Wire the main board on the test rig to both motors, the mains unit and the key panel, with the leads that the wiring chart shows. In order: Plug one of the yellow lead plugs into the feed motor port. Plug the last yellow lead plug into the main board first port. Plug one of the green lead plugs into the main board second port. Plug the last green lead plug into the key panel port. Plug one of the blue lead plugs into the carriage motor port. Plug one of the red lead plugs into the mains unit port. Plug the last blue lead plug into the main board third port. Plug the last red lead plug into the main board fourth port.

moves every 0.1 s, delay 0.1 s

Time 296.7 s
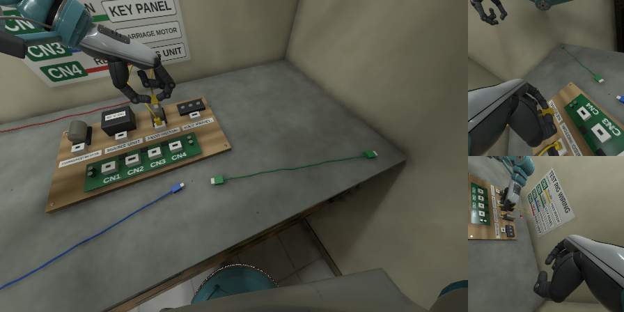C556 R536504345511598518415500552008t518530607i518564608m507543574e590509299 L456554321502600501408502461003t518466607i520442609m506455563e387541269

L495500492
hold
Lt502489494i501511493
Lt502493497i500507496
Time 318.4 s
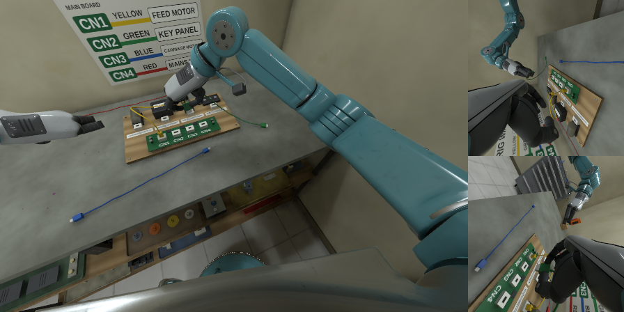C556 R464574342480589542408498460007t516531607i518561609m507545562e554560309 L411569316478571567405500468012t517472606i517434608m506456574e365535215

R474518504518500508500t500506497i502490495
R475520504518501509500t500508496i502488494
R475523504518501509500t501509495i502487492
R476526505517500508500t501511495i502486492
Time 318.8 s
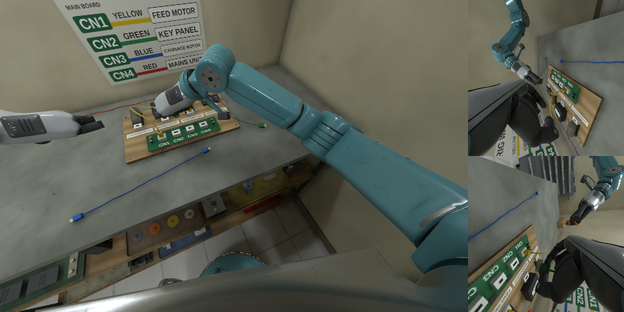C556 R452582344471572563408498460007t516531607i518561609m507545562e552569305 L411569316478571567405500468012t517472606i517434608m506456574e365535215

R483531507511500505500t501512494i503484491
R491536509505500502500t501514493i503483490
R496532507i501484490
R499523503t501510494i496489493
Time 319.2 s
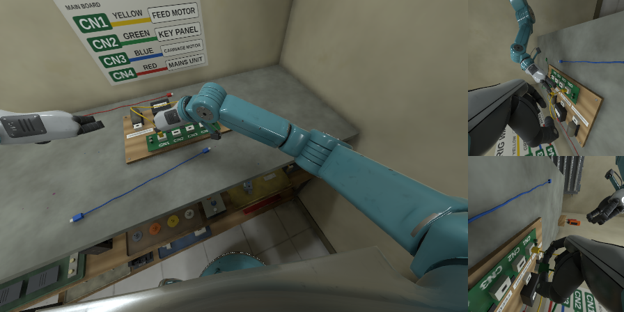C556 R447595347468564570409498459007t515531607i521560609m507545562e550575301 L411569316478571567405500468012t517472606i517434608m506456574e365535215

R500512500t502508495i499490494
Rt502505497i502491495
hold
hold
